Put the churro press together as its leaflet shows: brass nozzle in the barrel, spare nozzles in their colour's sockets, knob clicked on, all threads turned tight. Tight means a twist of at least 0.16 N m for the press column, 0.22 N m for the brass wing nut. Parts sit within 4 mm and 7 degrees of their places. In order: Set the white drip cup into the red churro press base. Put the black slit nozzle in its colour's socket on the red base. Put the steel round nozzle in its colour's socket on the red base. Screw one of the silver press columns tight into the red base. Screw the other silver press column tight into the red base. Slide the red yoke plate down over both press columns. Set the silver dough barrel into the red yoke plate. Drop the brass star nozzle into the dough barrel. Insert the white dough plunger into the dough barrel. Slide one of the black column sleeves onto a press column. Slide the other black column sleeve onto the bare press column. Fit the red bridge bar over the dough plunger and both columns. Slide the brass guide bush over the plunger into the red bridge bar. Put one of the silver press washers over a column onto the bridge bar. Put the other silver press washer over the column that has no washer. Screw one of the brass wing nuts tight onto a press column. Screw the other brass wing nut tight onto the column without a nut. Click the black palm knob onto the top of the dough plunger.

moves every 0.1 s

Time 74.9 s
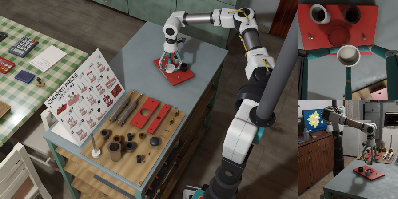C552 R533848582501600500501500400053t500468699i529516699m472517699e615749558

R512517533
R506516516
Rm520487494
hold
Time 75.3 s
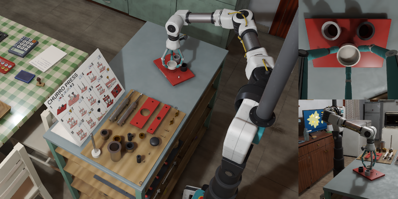C552 R536853591501600500500500400053t500468699i529516699m472517699e614752558

hold
R501498498500501500500
hold
hold
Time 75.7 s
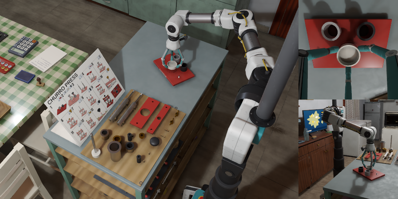C552 R536853591501600500500500400053t500468699i529516699m471517699e614752558

R500503498
R499508498
R499511498
R499509499
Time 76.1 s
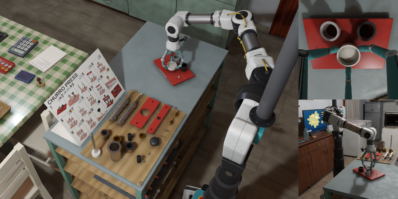C552 R536855591501600500499500400053t500468699i529516699m471517699e613752557

R500507498
R501505498i479488494m519486494
R501503498
hold
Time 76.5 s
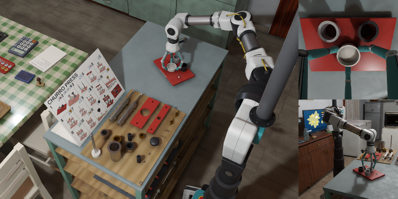C552 R536858591501600500499500400053t500468699i529517699m471516699e613754557

hold
hold
hold
Ri481486494m521488494
R500498498
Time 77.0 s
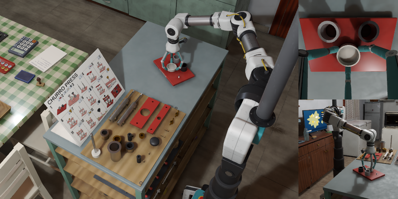C552 R536858591501600500499500400053t500468699i529516699m471516699e612754557

hold
hold
Rt500508499i490494498m510493498
Rt500501500i499500500m500500501
Rt500499500i501500500m499501500
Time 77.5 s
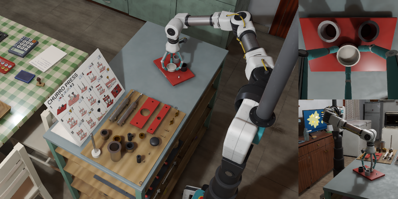C552 R535858591501600500499500400055t500467699i530517700m470517700e612754557

Rt500499500i501500500m499501500
Rt500498500i502500500m499501500
Rt500498500i502501500m498501500
Rt500496500i503502500m497501500
hold
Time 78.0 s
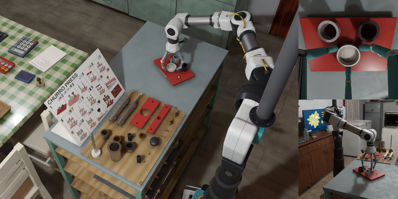C552 R535858591501600500499500400061t500463699i533518700m468519700e612754557

Rm498501500
Rt500499500
R500493498
R500485498i500501500
R498476492500498500500i499500500m501500500
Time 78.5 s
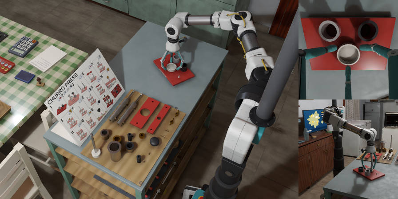C552 R535856591501600500499500400065t500461699i534519699m466519700e613753557

R495471482500495500500t500505500i493496499m507496499
R488472467500493500500t500502500i498499500m502499500
R481479452500492500500t500503500i496498500m504498500e496490500
R476486440500491500500i501501500m499500500e489492500
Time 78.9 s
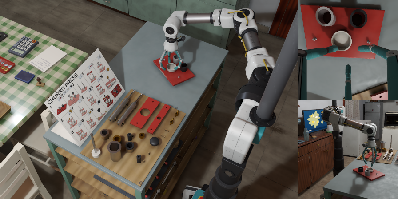C552 R531848580500600500507500400056t500465699i529517699m470517700e614750558

R474491434500491499500e484493499
R473492431500491499500m499500500e479496499
R473493431500491500500e478497498
R473493431499490500500e474498498
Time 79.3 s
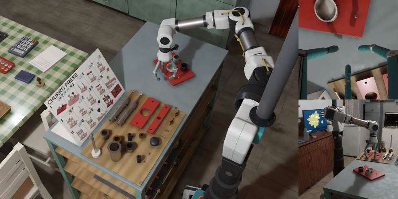C552 R522846559501600501517500401057t500465699i531518699m469517699e608747557

R474493431499490500500e471496496
R474493432499490500500
R473493432500491500500
R473494432500491500500
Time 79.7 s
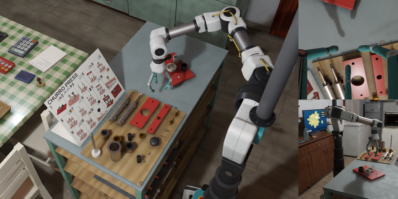C552 R513844537501600500528500404057t500465699i531518699m469517699e597746556

R473494431500490500500
R473494431499490500500
R474494431499490501500e455497484
R474493431499491501500
